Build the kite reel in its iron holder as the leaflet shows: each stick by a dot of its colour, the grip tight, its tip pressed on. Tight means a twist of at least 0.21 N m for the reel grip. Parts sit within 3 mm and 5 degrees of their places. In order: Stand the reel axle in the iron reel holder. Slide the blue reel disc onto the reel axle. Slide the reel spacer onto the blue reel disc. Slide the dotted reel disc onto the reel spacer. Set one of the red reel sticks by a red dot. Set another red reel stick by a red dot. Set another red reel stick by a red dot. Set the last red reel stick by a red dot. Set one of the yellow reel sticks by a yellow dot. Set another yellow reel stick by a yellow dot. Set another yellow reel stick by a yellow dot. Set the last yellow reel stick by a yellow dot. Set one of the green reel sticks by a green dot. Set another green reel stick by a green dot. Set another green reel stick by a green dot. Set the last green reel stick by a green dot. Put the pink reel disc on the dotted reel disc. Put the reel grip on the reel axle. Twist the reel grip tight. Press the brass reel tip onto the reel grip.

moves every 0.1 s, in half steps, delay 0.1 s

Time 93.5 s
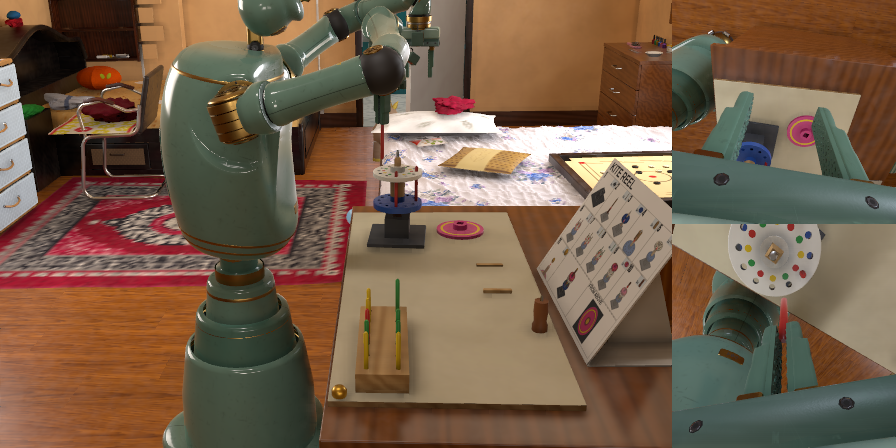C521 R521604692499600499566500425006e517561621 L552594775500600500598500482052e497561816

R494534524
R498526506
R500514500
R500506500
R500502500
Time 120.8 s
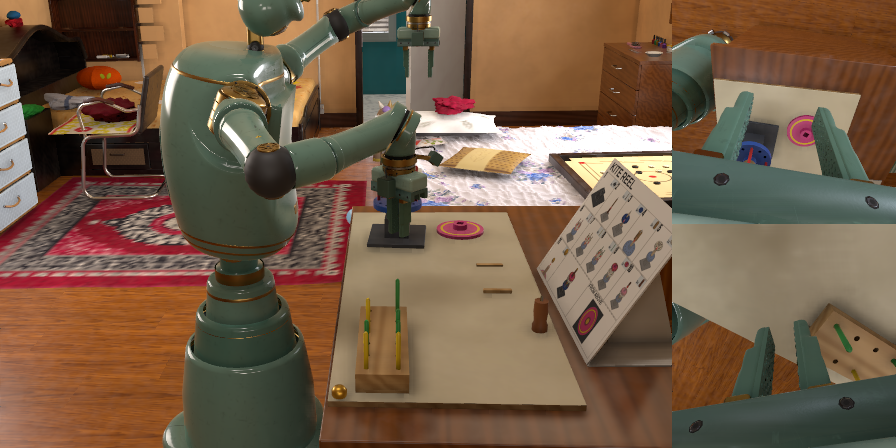C521 R524641602500600501565500424024e467594561 L552594775500600499598500482052e497561816

R459516402
R457514402
R457514402
R459514406
R461514410498500500503
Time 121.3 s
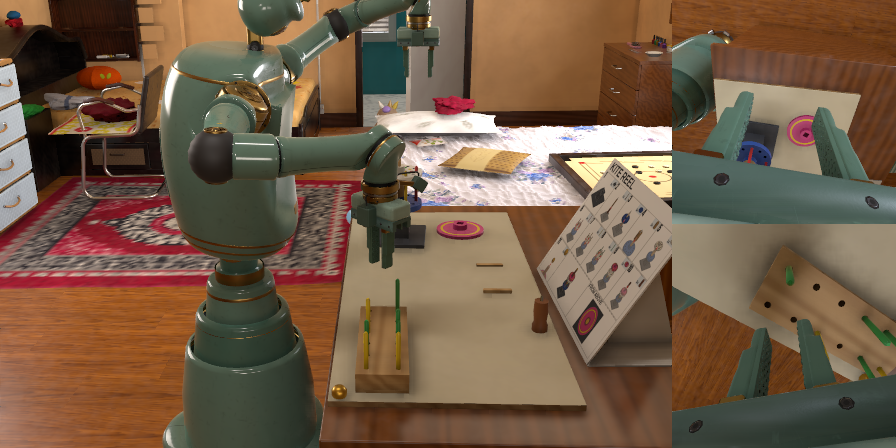C521 R513646575501600501565501424023e444585557 L552593775500600499598500482052e497561816

R465514426
R476514448
R488514472
R496514490
R498510498
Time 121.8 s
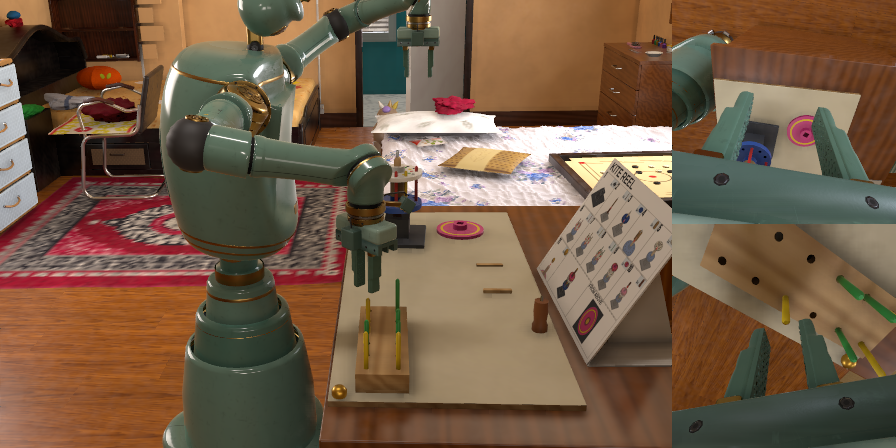C521 R507650560501600501565500424026e436580558 L552594775500600499598500482052e497561816

R498504500
hold
R500500502
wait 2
R502514500
R504528500500500502500
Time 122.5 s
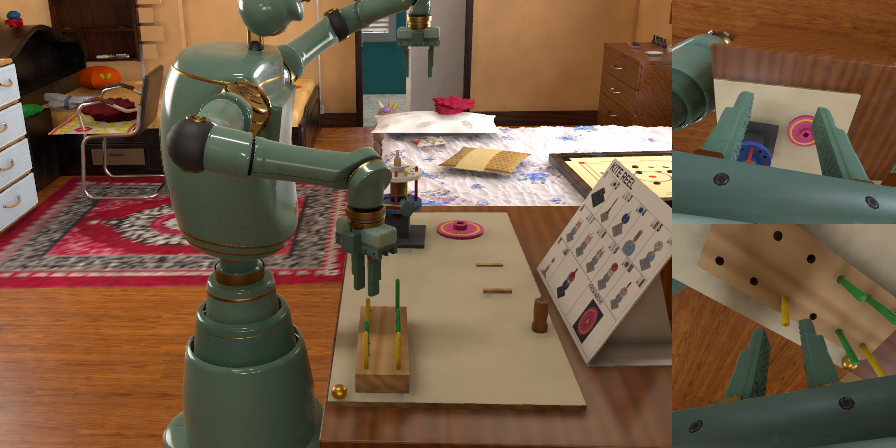C521 R507651560500600500565500424026e436580558 L552594775500600500598500482052e497561816

R502530500
R500524500
hold
R498502500
R500500500
